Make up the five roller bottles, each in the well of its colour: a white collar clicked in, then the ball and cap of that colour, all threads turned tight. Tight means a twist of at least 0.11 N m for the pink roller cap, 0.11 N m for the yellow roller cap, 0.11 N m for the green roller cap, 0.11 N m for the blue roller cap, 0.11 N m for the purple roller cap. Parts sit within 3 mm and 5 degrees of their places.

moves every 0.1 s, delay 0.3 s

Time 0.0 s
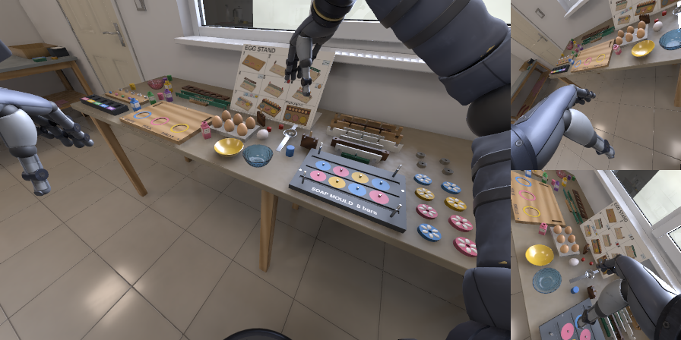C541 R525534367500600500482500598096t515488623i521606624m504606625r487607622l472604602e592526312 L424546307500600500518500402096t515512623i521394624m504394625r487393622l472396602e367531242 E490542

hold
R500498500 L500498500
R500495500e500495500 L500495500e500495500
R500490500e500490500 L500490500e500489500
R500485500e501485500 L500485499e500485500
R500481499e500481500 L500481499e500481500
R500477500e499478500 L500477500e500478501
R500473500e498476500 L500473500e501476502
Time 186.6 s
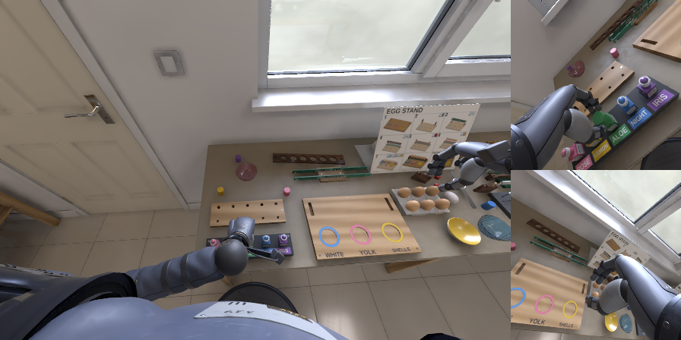C552 R609589312500600500515500599029t515525624i523569625m506569625r490540566l478539559e639548214 L494656299500600500488500401025t515473625i524434626m506433625r490460566l479461559e414625255 E509553

Lm500502500
Lt501488498i499507499m500502499
Lt502480495i499511497m500505497r500500497l500500498
Ll501500497
L500500500500502500500i498511497m499507497r500500497
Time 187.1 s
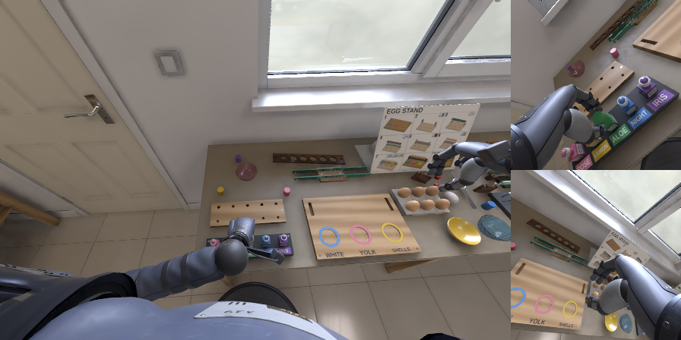C552 R609589312500600500515500599029t515525624i523569625m506569625r490540566l478539559e639548214 L494656299500600500488500401023t515474624i524435626m506437626r490460566l479461559e414625255 E509553

L500500500500521500500t502482495r500500497l501499497
L501500500500544500500r500500497
L500500500500555500500t502480494i498512497m500508497l500500498e451459544
L499500500499557500500t502478493i498513496r500500497l500500498
L499501500499556499500t502477492i498514495m500509496l500500498
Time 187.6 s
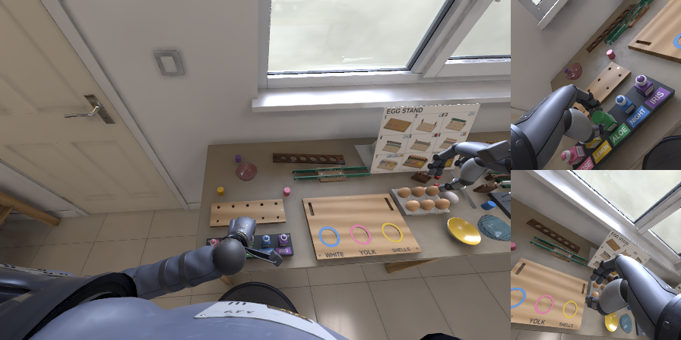C552 R609589312500600500515500599029t515525624i523569625m506569625r490540566l478539559e638548215 L494656299500600500466500406019t515471625i524436626m506437625r490460562l479460556e405620261 E509553

L500500500499554499500r500499497l500499498
L500500500499550499500l500499498
L500500500500547499500
L499500501500547499500
L500500501499548500500r499499499l500499499
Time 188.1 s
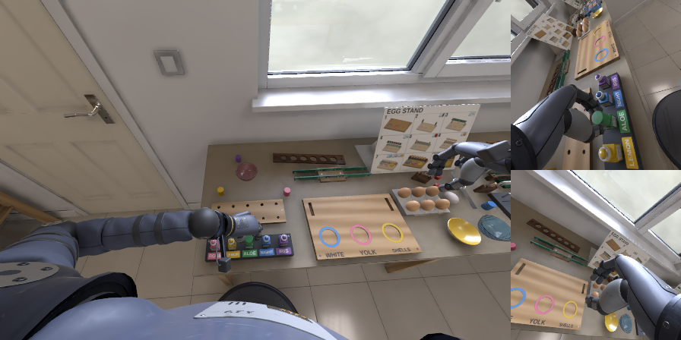C552 R609589312500600500515500599029t515525624i523569625m506569625r490540566l478539559e639548214 L495656298499600500402499481019t515471625i524437626m506438625r490460558l479460553e393597286 E509553

L500500500499550500500
L500500500500553500500
L500500500500556500500r500498499
L500500500500557500500
L500500500500557500500
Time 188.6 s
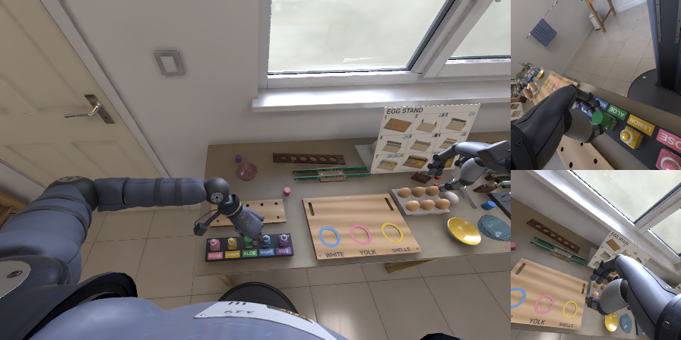C552 R609589312500600500515500599029t515525624i523569625m506569625r490540566l478539559e639548214 L494656299500600500425500566018t515471624i524437626m506438625r490459556l478458551e406590304 E509553

L500500500500557500500
L500500500500557500500
L501500500501557500500e547491514
L501500500501555500500
L500500500501535501500
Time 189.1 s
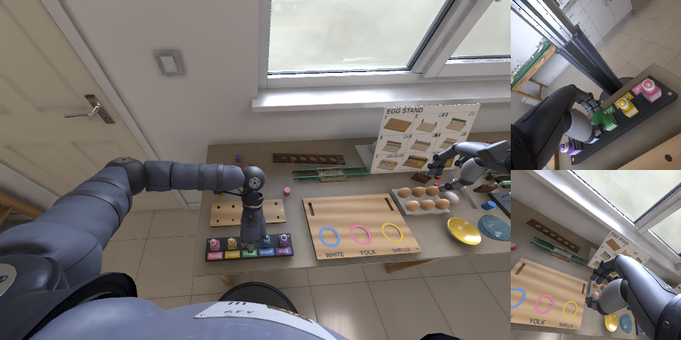C552 R609589312500600500515500599029t515525624i523569625m506569625r490540566l478539559e639548214 L494656299501600500522500598019t515471624i524437626m506438625r490457556l478458551e431589315 E509553

L500500500500513501500
hold
hold
hold
L500499500t501481495i498511497m500507498
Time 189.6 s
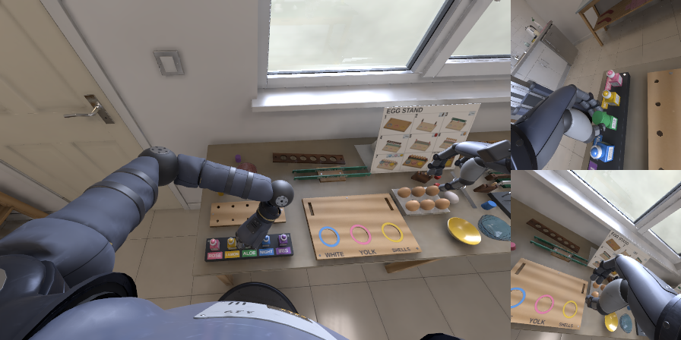C552 R609589312500600500515500599029t515525624i523569625m506569625r490540566l478539559e638548215 L494656299500600500576501565019t515471624i524437626m506438625r490457556l478458551e443586318 E509553

Lt500493498i499504499m500503499
L500498500t500501500i500499500m500499500
L500497500500496500500t500502500i500498500m500498500
L500498500500476500500t500503500i500497500m500497500
L499499499500455500500t500503500i500496500m500496500
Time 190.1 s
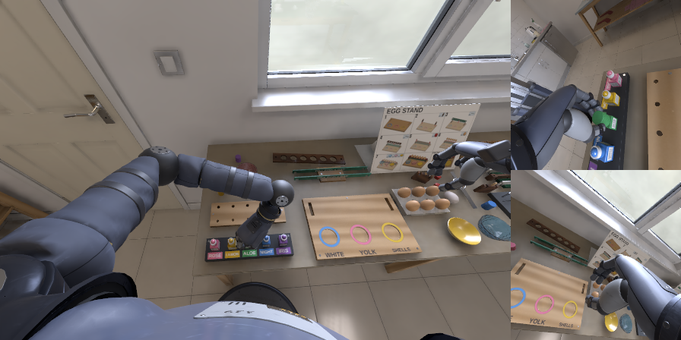C552 R609589312500600500515500599029t515525624i523569625m506569625r490540566l478539559e639548214 L494656299500600500576501565020t515472625i524436626m506437625r490457556l478458551e443586318 E509553

L499500500500445500500t500505500i500494500m500494500r500501502l500501501e457507490
L499500500500443500500t500503500i499496500r500502506l501502505
L499500500500443500500i499498499r500501505l500501504
L499500500500443500500r500501503l500501503e449503478
L500500500500443499500r500502504l501502503
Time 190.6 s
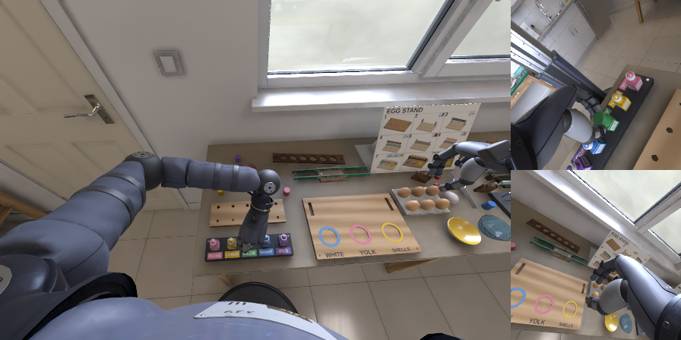C552 R609589312500600500515500599029t515525624i523569625m506569625r490540566l478539559e639548214 L495655299500600500519500598031t515477625i525430626m506431625r490458557l478459551e426589314 E509553

L500501499500443499500m501500500l501502503
L499501499500446500500
L500500500500449500500r500500502e466508467
L501500500501451499500l500499501
L500500499501452499500r500499501e480517463
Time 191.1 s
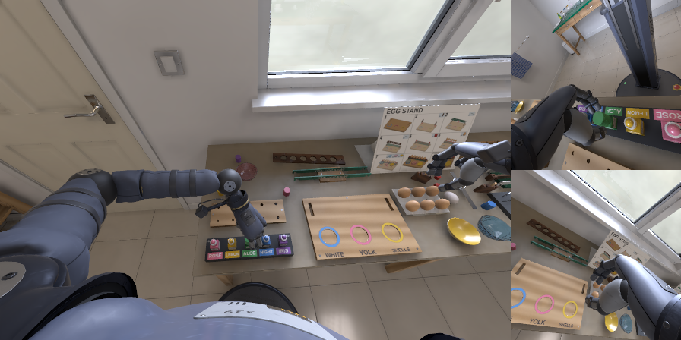C552 R609589312500600500515500599029t515525624i523569625m506569625r490540566l478539559e639548214 L494656299499600500423500563033t515478625i524429625m506429625r490461564l479462557e401591300 E509553

L500499499500452500500r500499501l500499501
L500500499500450500500
L501500500501448500500
L501500500501445500500
L501500501501443501500
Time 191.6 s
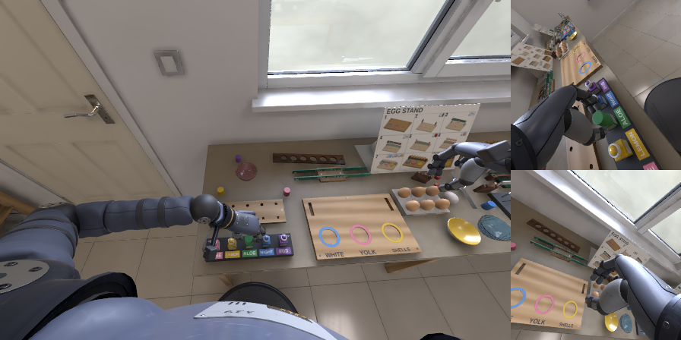C552 R609589312500600500515500599029t515525624i523569625m506569625r490540566l478539559e639548214 L494656299499600499403499477033t515478625i524429625m507429625r490460566l478461559e393601280 E509553

L500501501501442501500
L500501500501447501500
L499501499501468501500e533520478
hold
hold
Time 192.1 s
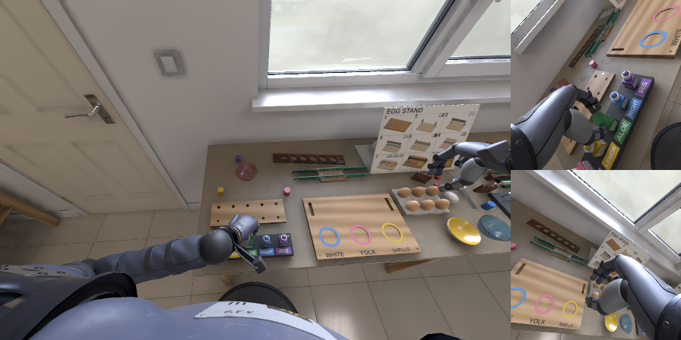C552 R609589312500600500515500599029t515525624i523569625m506569625r490540566l478539559e639548215 L495656299501600499471499404034t515478625i524429625m507429625r490460566l478461559e412624255 E509553

L500500500
Lt500494500i500504500m500505500
hold
Lt500494499i500504500m500505500
Lt500494499i500504500m500505500
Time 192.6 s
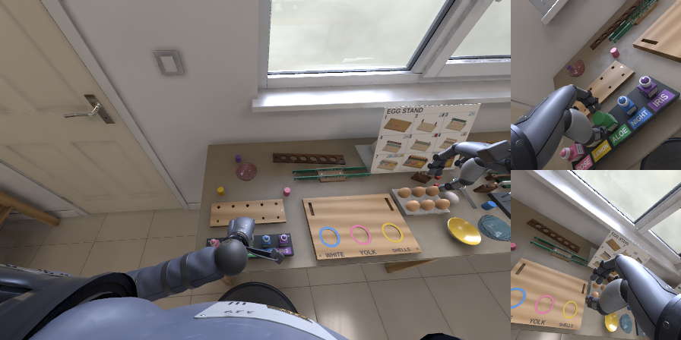C553 R610589312500600500515500599029t515525624i523569625m506569625r490540566l478539559e639548214 L495656299501600500488500401033t515478625i524429625m507429625r490460566l478461559e415625254 E509553

Lt500499500i500504500m500505500
Li500499500m500501500
Lt501491498i499502499m499503498r500500499
Lt502482495i499505499m499506497r500500497l501500497
L500500500500505500500t503477493i499509498m499509496
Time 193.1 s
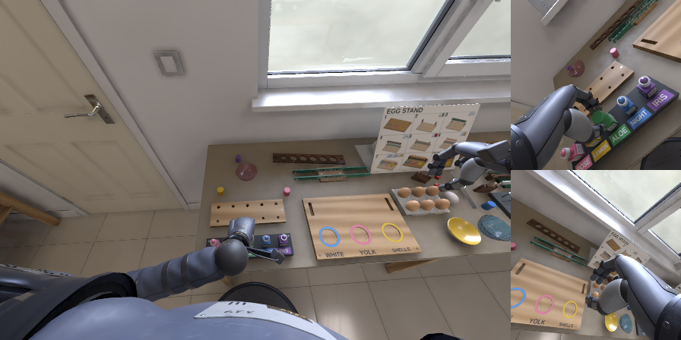C552 R609589312500600500515500599029t515525624i523569625m506569625r490540566l478539559e639548214 L495656299500600500488500401023t514473625i524435625m507436626r490460566l478461559e415625254 E509553

L500500500500526500500t502480493i499510497m500510496r500500497
L500501500500547500500t502480494i499512497m500511496r500500497l501499498
L499501500500556500500l501499498e452458545
L499500500500557500500t501480493r500500497l500500498
L500500500499555499500r500500497l500500498
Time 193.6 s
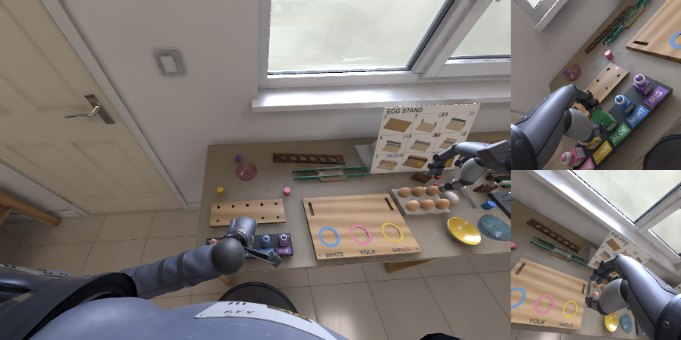C552 R609589312500600500515500599029t515525624i523569625m506569625r490540566l478539559e638548215 L495656299500600500462500407019t515469624i524434625m506436625r490460563l479461556e404619261 E509553

L500500500499553499500
L500500500499551499500r500499497l500499498
L499501501499549500500
L499501501500548500500
L500500500500549499500
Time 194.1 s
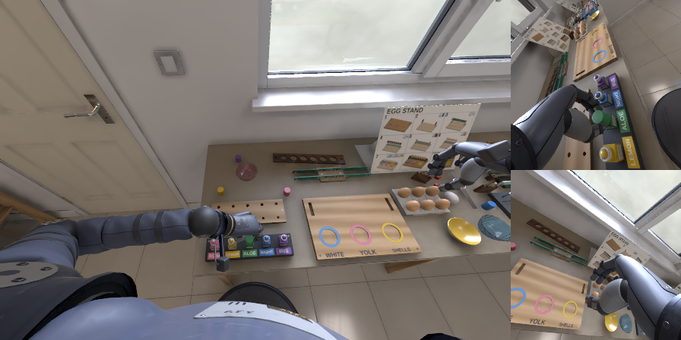C552 R609589312500600500515500599029t515525624i523569625m506569625r490540566l478539559e639548214 L495656298499600500401499485019t515470624i524435625m506437625r490460559l479460553e393597287 E509553

L500500500499551500500i498511496r499499499l500499499
L500500500499554500500
L500500500500556500500
L500500500500557500500m500509497r500498499
L501500500500557500500
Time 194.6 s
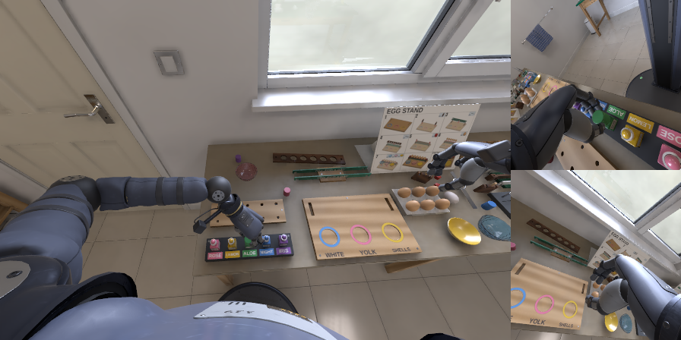C552 R609589312500600500515500599029t515525624i523569625m506569625r490540566l478539559e639548214 L494656299500600500429500570019t515470624i524435625m506437625r490459557l478459551e407590305 E509553

L501500500500557500500
L500500500501557500500
L500500500501557500500e545491512
L500500500500550500500
L500500500500528501500
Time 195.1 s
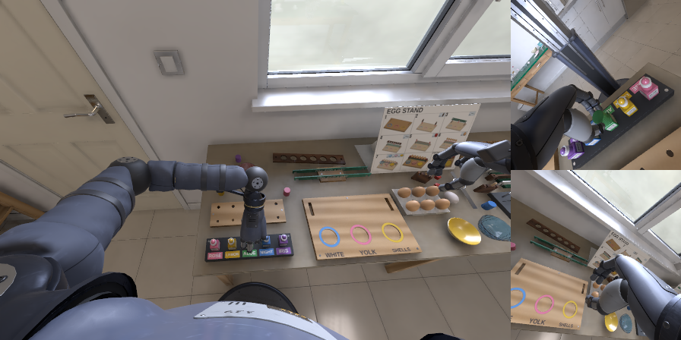C552 R609589312500600500515500599029t515525624i523569625m506569625r490540566l478539559e639548214 L494656299501600500529500596019t515470624i524435625m507437625r490457556l478458551e433589316 E509553

hold
hold
hold
L500499500500500499500t501488497i499506498m500505498
Lt500499500i500501500m500501500
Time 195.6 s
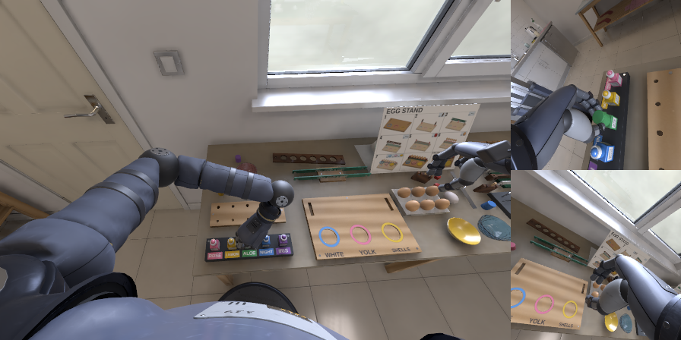C552 R609589312500600500515500599029t515525624i523569625m506569625r490540566l478539559e638548214 L494657299500600500576501565019t515470624i524435625m507437625r490457556l478458551e443587318 E509553

L500498500t500501500i500499500m500499500
L500498500500496500500t500502500i500497500m500497500
L500498500500476500500t500503500i500496500m500496500
L499499500500455500500t500505500i500495500m500494500r500501502l500501501e469506494
L498499500500445500500r500502504l500501504
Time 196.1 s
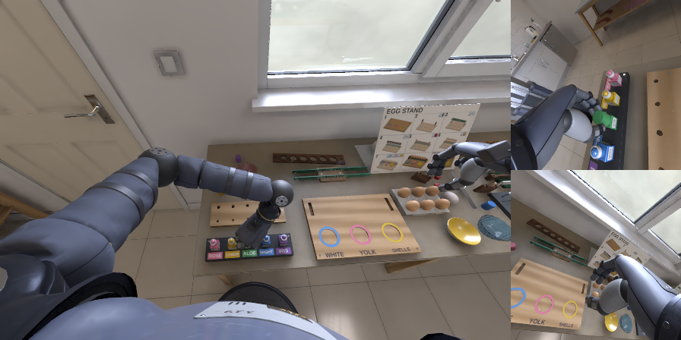C552 R609589312500600500515500599029t515525624i523569625m506569625r490540566l478539559e639548214 L495656299500600500576500565023t515472625i525434625m507435626r490457556l478458551e442587318 E509553

L499500500500443500500i499499500r500504505l500501503
L499500500499443500500r500502506l501501505e452506482
L500500499499443500500r500500504l500500503
L500500499500443500500r500499503l500500503
L500501500500443500500r500500502l500500502
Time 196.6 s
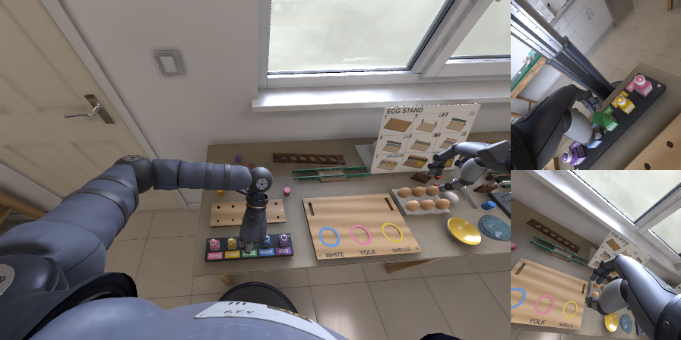C553 R610589312500600500515500599029t515525624i523569625m506569625r490540566l478539559e639548214 L495656299500600500497500600033t514477625i524429625m507429626r490460560l478459554e421590311 E509553

L500500500500445499500r500500502
L500500499501447499500r500500502e465507465
L500500499501449500500l500500501
L500500499500451500500e481517464
L501500500500452499500l501501501
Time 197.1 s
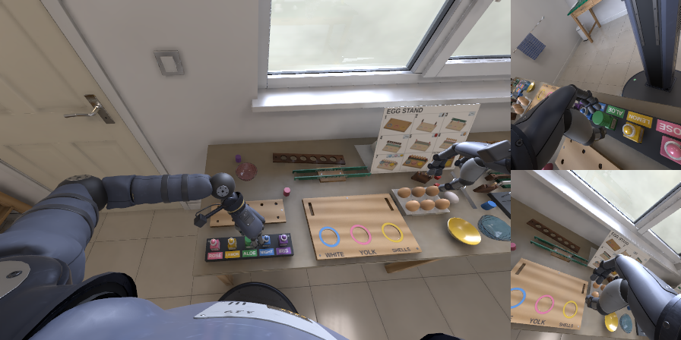C552 R610589312500600500515500599029t515525624i523569625m506569625r490540566l478539559e639548214 L495656299499600500412500547033t514477625i524429625m507429626r490460565l478460558e398593296 E509553

L501500500501450499500
L500500500501448500500
L500500500501445501500
L501500500501443501500
L501500500501442501500
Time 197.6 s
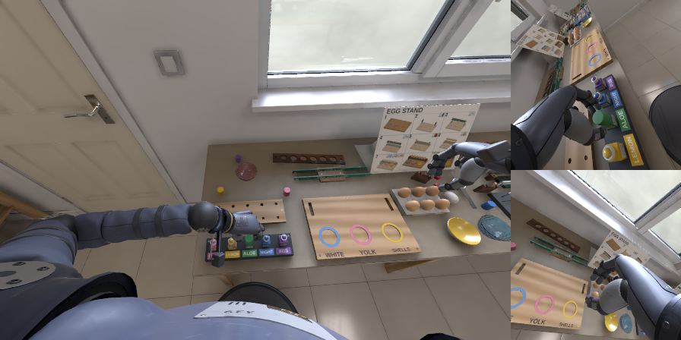C552 R609589312500600500515500599029t515525624i523569625m506569625r490540566l478539559e639548214 L495656299500600499410500456033t514477625i524429625m507429626r490460566l479461559e394607274 E509553

L500501500501449501500
L499501499501471501500
L499500499501490501500
hold
L500500500
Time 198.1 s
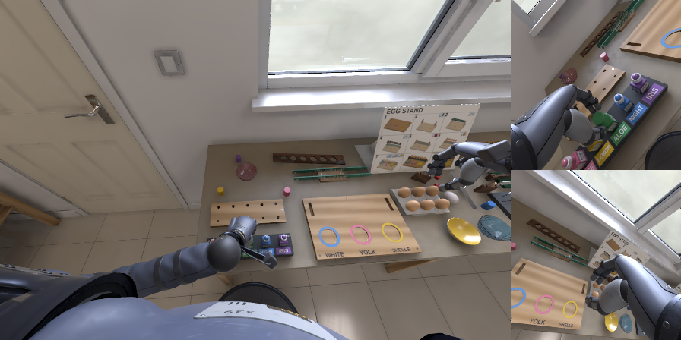C552 R609589312500600500515500599029t515525624i523569625m506569625r490540566l478539559e638548215 L495657299501600499485500401033t514477625i524429625m507429626r490460566l479461559e414626253 E509553

Lt501494500i500504500m500506500
hold
Li500504500m500506500
Lt500495500i500504500m500506500
Lt500500499i500504500m500506499
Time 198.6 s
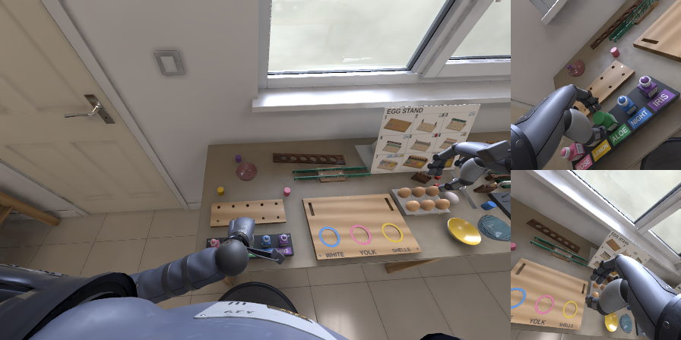C552 R609589312500600500515500599029t515525624i523569625m506569625r490540566l478539559e639548214 L495656299500600500489500401028t515475625i524431625m507432626r490460566l479461559e415626252 E509553

Li500505500m500501499
Lt500492498i500502499m499503498
Lt501482496i499504499m499506498r500500497l500500498
Lt502479494i499505498m499508497
Lt502484496r500500497l501500497
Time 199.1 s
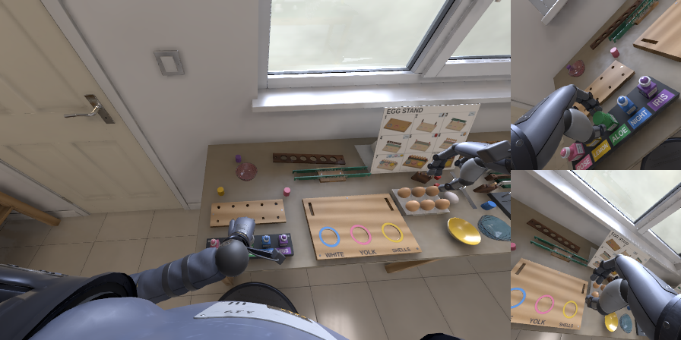C552 R609589312500600500515500599029t515525624i523569625m506569625r490540566l478539559e639548214 L495656299500600500489500401023t515474624i524436626m507437625r490460566l479461559e415626252 E509553

L500500500500508500500t501486496i499507498r500500497e490495509
L500501500500529500500i499508498r500500497l501499498
L500501501499548500500t501485496r500500497l500500498
L499500500499556499500t501483495m500509497r500500497l500500498e452457546
L499500500500557499500t501481494i499509497m500510496l500500498
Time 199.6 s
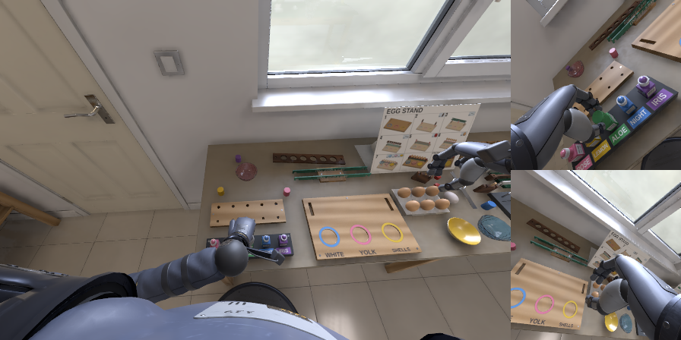C552 R609589312500600500515500599029t515525624i523569625m506569625r490540566l478539559e638548215 L495656299500600500478500402019t516470624i524435625m506437625r490460562l479461556e409623257 E509553

L500500500500555499500t501479493i498510497r500499497l500499498
L501500500499553499500l500499498
L500500500499550499500m500510496
L499500500499548500500r499499499l500499499
L500500500499548500500
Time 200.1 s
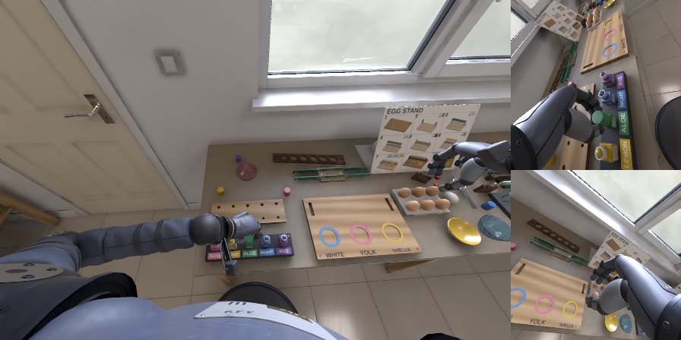C552 R610589312500600500515500599029t515525624i523569625m506569625r490540566l478539559e639548214 L495657298499600501405499468019t515470624i524435625m506437625r490459558l479460553e393600282 E509553

L500500500499550499500e525491531
L500500500499551499500r500499499l500499499
L500500499500554500500
L500500500500556500500
L501500500500557500500
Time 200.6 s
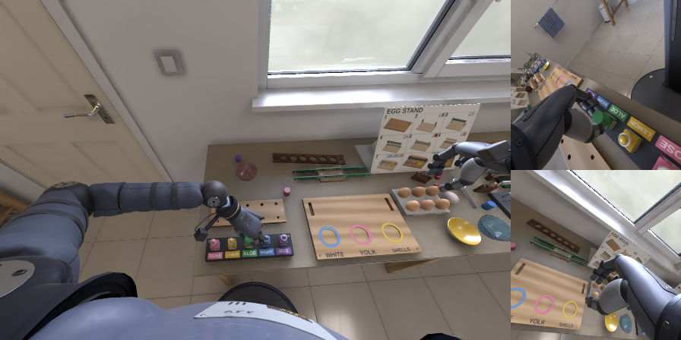C552 R609589312500600500515500599029t515525624i523569625m506569625r490540566l478539559e639548214 L494657299500600500417500556019t515470624i523435625m506437625r490458557l478459552e403591301 E509553

L501500500500557500500
L500500500500557500500e550492520
L500500500500557500500
L500500500501557500500
L500500499501548500500
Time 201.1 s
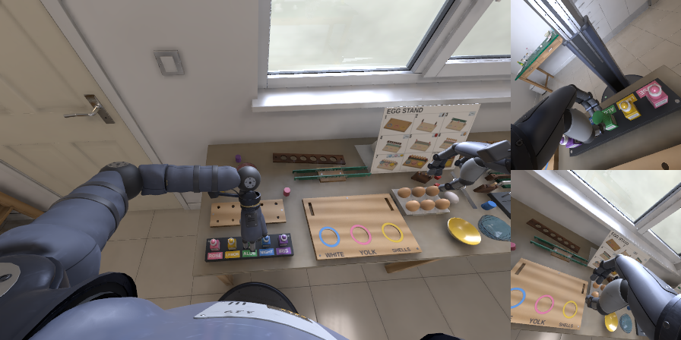C553 R609589312500600500515500599029t515525624i523569625m506569625r490540566l478539559e639548214 L495657298500600500509500600019t516470624i523435625m506437625r490458556l478458551e428590314 E509553

L500500500500526500500
hold
Lt500479493r500499500
hold
hold
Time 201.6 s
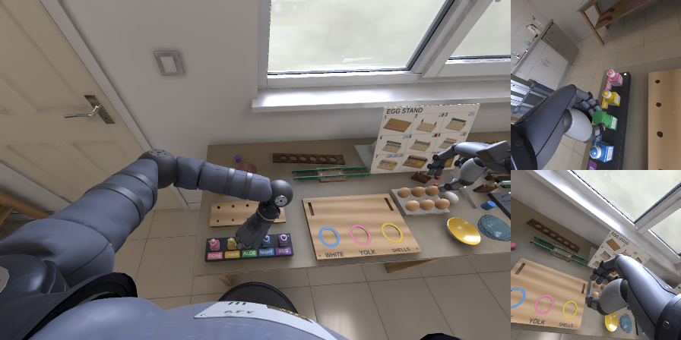C552 R609590312500600500515500599029t515525624i523569625m506569625r490540566l478539559e638548215 L494657299500600499576500565019t516470624i523435625m506437625r490458556l478458551e442587318 E509553

L500499499t500488497i499506498m500506498
Lt500499500i500501500m500501500
L500498500t500501500i500499500m500499500r500501500
L500498500500496500500t501502500i500497500m500497500
L500498500500477500500t500503500i500496500m500496500e485501499
